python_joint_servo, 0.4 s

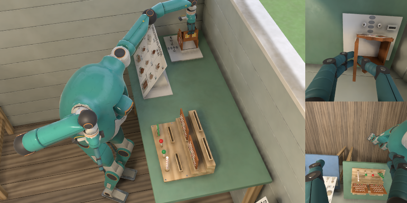R joints 81 134 -30 120 -42 111 82, 202 -398 1217, 0 0 -100, -59 81 0, 126, tips 0 -84 140, 12 83 141, -12 83 141. L joints 97 104 -97 43 -65 92 80, 329 749 1039, 2 -3 -100, -50 86 -4, 1, tips 0 9 145, 12 -10 147, -12 -10 146. Torso joints 462. Base. Camera 694 -1009 2422, -23 60 -76, 95 32 -3
right.servo_j([1.414, 2.334, -0.522, 2.100, -0.726, 1.940, 1.424])
right.gripper.move(0.126)
right.move_thumb(0.000, -0.084, 0.140)
right.move_index(0.012, 0.083, 0.141)
right.move_middle(-0.012, 0.083, 0.141)
left.servo_j([1.687, 1.809, -1.701, 0.759, -1.142, 1.600, 1.389])
left.gripper.move(0.001)
left.move_thumb(0.000, 0.009, 0.145)
left.move_index(0.012, -0.010, 0.147)
left.move_middle(-0.012, -0.010, 0.146)
torso.move(0.462)
base.move(0.000, 0.000, 0.000)

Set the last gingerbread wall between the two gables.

left.servo_j([1.653, 1.795, -1.709, 0.724, -1.091, 1.594, 1.358])
left.gripper.move(0.000)
left.move_thumb(0.000, -0.014, 0.132)
left.move_index(0.012, 0.010, 0.137)
left.move_middle(-0.012, 0.009, 0.136)
